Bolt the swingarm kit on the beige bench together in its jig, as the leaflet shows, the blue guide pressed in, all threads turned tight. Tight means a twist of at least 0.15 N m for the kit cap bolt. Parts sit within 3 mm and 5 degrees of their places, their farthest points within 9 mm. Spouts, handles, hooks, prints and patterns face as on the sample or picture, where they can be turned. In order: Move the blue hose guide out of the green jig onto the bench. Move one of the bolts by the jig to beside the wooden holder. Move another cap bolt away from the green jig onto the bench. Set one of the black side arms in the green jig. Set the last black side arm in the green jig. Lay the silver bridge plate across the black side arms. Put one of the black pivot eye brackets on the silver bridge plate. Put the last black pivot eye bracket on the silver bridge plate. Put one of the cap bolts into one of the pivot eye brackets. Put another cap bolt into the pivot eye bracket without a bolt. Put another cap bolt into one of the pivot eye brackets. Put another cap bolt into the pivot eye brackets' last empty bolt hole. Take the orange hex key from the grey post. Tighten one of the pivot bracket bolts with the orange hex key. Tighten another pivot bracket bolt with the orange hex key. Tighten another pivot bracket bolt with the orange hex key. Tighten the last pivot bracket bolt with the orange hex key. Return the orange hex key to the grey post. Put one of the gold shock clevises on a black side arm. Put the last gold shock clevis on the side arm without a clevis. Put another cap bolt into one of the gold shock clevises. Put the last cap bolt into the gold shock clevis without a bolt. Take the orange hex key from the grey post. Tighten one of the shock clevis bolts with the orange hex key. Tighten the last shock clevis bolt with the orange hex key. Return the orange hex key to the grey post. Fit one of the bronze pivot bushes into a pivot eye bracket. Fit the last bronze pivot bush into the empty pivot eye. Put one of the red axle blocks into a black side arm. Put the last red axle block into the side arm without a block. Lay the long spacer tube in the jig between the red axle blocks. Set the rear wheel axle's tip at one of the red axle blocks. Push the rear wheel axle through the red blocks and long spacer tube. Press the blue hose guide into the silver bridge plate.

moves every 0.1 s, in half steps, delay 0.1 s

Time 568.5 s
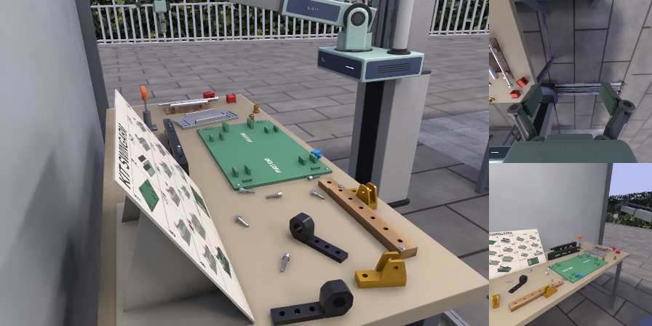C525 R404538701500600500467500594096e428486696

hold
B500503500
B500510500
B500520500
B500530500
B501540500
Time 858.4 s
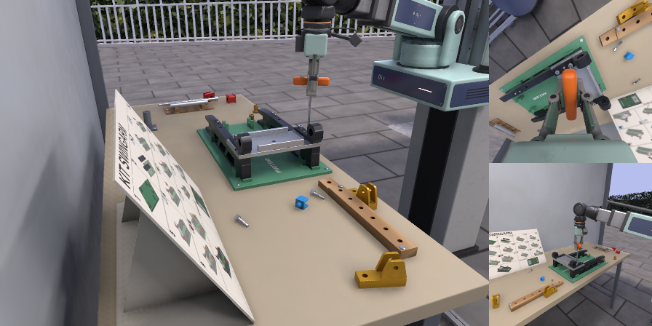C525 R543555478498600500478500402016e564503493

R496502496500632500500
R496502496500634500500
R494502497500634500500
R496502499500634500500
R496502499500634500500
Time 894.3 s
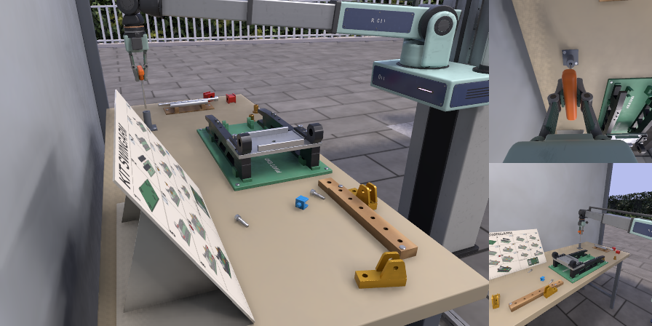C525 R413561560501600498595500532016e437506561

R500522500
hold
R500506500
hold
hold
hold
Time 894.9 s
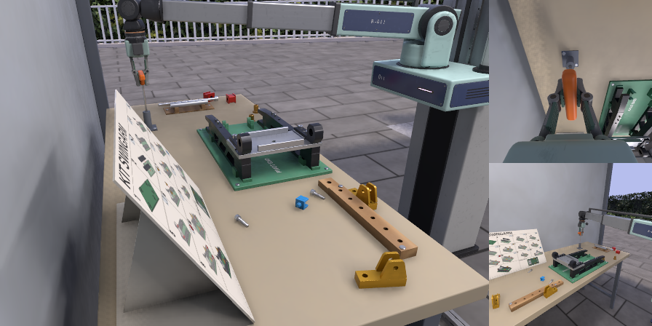C525 R413565560501600498595500532016e437510561

R500514500
R500528500
R500544500
R500550500
R500548500
R500544500
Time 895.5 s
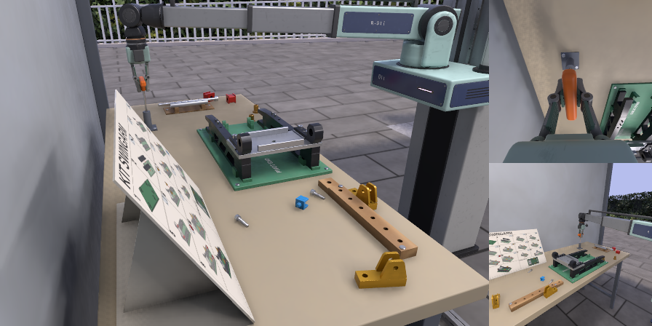C525 R413571560501600498595500532016e437515561

R500534500
R500524500
R500512500
hold
hold
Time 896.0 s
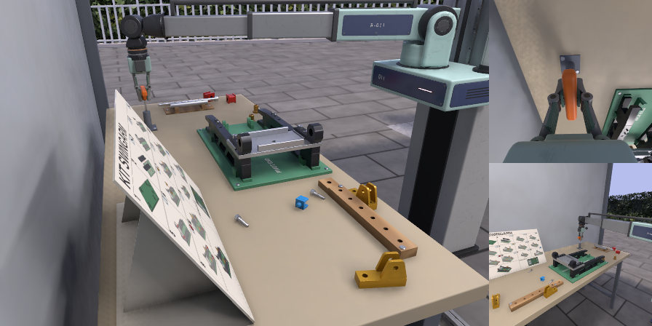C525 R413578560501600498595500532016e437521561

R500502500499500499526
hold
hold
R500500500
hold
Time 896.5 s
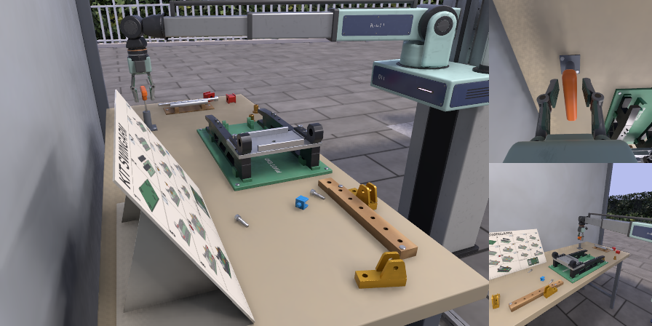C525 R413578560501600498595500532042e437522562

hold
R500496500
R500480500
R500458500
R501434499
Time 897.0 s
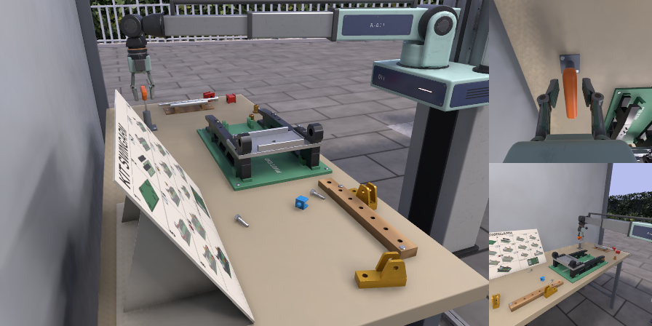C525 R413576560501600498595500532042e437521562

R506418494
R514402480500496500500
R528392463501492501500
R543396442501486501500
R557406425500482500500
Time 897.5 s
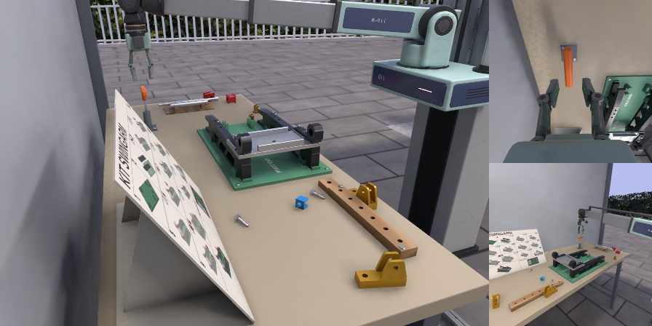C525 R415559557501600498594500534042e439505559

R567422415500480500500
R573436406500478500500
R577446402500476500500
R578456397500476500500
R580462396500476500500
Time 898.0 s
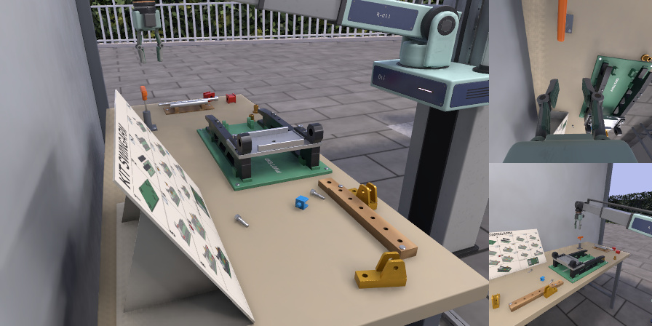C525 R430541537501600498587500549042e453490542

R581468395500476500500
R581474392500476500500
R583478393500476500500
R583482393500476500500
R583486393500476500500
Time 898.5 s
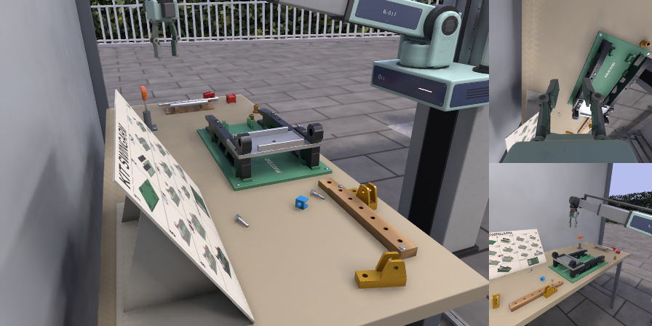C525 R448535513500600499577500564042e470484522

R581488392500476500500
R582490390499476499500
R584494392499476499500
R584496392499476499500
R584500392500476500500
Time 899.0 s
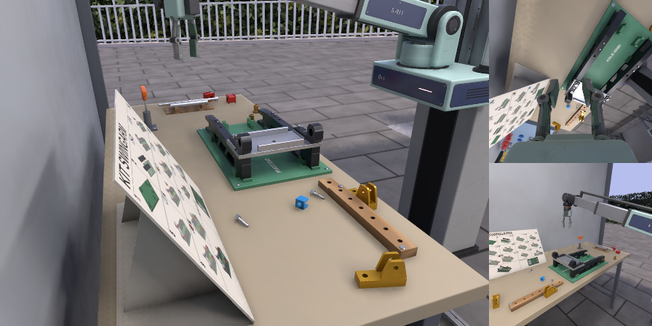C525 R466533490501600499564500577042e486482501

R584502392500478500500
R584504392500478500500
R583506393500478500500
R581508392500476500500
R581510392500476500500
